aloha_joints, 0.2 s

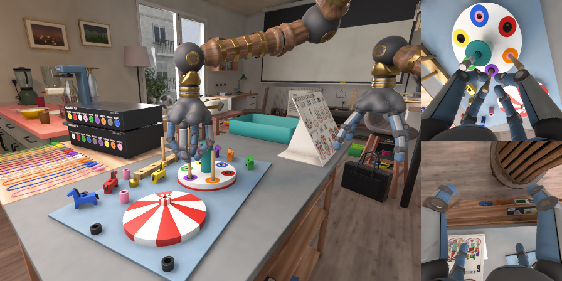R joints 51 -19 -75 118 -20 -111 -75, 408 11 130, 0 0 -100, 0 100 0, 195, tips 0 -110 179, 109 0 179, 0 109 179, -109 0 179. L joints -12 62 116 110 -51 -79 -32, 392 594 110, 5 2 -100, -23 -97 -3, 25, tips 0 22 178, 25 0 179, 0 -23 178, -21 0 178. Torso joints 547. Base. Camera -259 548 346, 96 -3 -28, -3 -100 0
[-0.217, 1.079, 2.017, 1.924, -0.883, -1.370, -0.561, 0.13, 0.000, 0.022, 0.178, 0.025, 0.000, 0.179, 0.000, -0.023, 0.178, -0.021, 0.000, 0.178, 0.886, -0.336, -1.303, 2.061, -0.350, -1.946, -1.302, 1.00, 0.000, -0.110, 0.179, 0.109, 0.000, 0.179, 0.000, 0.109, 0.179, -0.109, 0.000, 0.179, 0.547, 0.000, 0.000, 0.000]

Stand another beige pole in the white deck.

[-0.217, 1.098, 1.996, 1.952, -0.906, -1.393, -0.567, 0.15, 0.000, 0.023, 0.179, 0.024, 0.000, 0.180, 0.001, -0.026, 0.179, -0.023, 0.000, 0.178, 0.885, -0.336, -1.301, 2.061, -0.350, -1.946, -1.303, 1.00, 0.000, -0.110, 0.179, 0.109, 0.000, 0.179, 0.000, 0.109, 0.179, -0.109, 0.000, 0.179, 0.547, 0.000, 0.000, 0.000]
